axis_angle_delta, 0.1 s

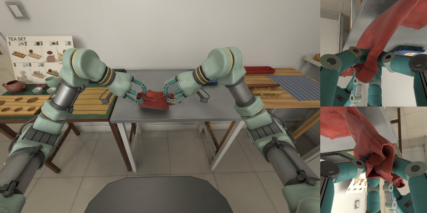R 539 -46 160, 29 62 -72, -66 68 32, 2, tips 0 -10 144, 8 3 143, -7 4 143. L 540 58 160, 30 -63 -72, 67 67 -31, 2, tips 0 10 143, 10 -3 143, -7 -2 142. Base. Camera 110 -2 485, 74 -2 -67, -3 -100 0

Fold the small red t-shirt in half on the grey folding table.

right position: 0.1 0.1 1.1; rotation: 0.03 1.00 0.00 5.1; gripper: 1.9; thumb: 0.0 2.1 -1.4; index: -2.6 -1.4 -2.2; middle: 2.5 -1.4 -2.1
left position: 0.1 0.0 1.0; rotation: -0.06 1.00 0.00 5.6; gripper: 1.8; thumb: 0.0 -1.9 -1.2; index: -2.8 1.4 -2.2; middle: 2.5 1.2 -2.0
base: 0.0 0.0 0.0
